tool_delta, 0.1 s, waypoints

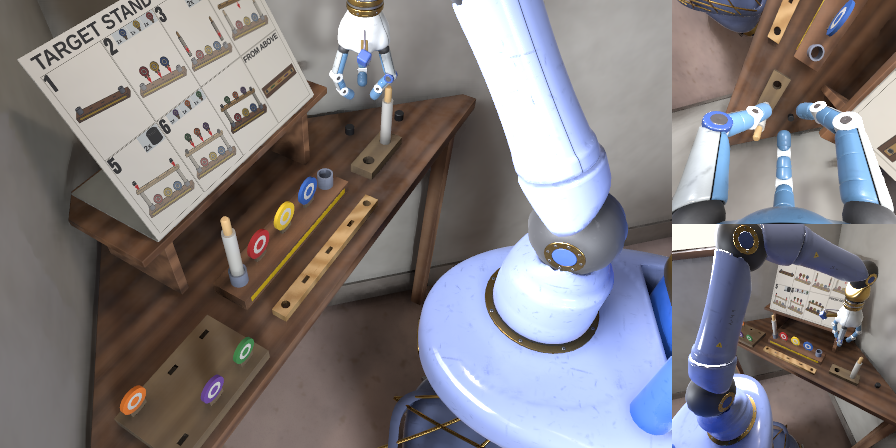R 39 611 858, -1 100 -1, -85 0 53, 34, tips 0 -25 147, 22 12 146, -21 12 147. Base. Camera 1620, -1 75 66, 100 1 0

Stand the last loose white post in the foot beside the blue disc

R446495506498500500499t500499499i500500500m501500500 B500500500
